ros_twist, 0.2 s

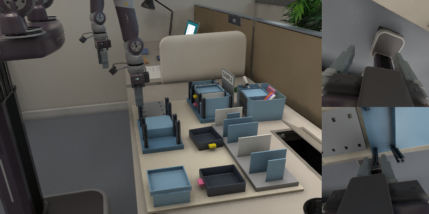R 414 -137 108, 1 0 -100, -5 -100 0, 28. L 290 269 176, -1 0 -100, 17 -99 0, 94. Base. Camera 313 -1225 534, 16 91 -39, 98 -19 -5

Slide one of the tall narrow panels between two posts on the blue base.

right_twist: {linear: {x: 0.001, y: -0.002, z: 0.101}, angular: {x: 0.00, y: 0.00, z: 0.00}}
right_gripper: {position: 0.028}
left_twist: {linear: {x: 0.000, y: 0.000, z: 0.000}, angular: {x: 0.00, y: 0.00, z: 0.00}}
left_gripper: {position: 0.094}
cmd_vel: {linear: {x: 0.000, y: 0.000}, angular: {z: 0.00}}
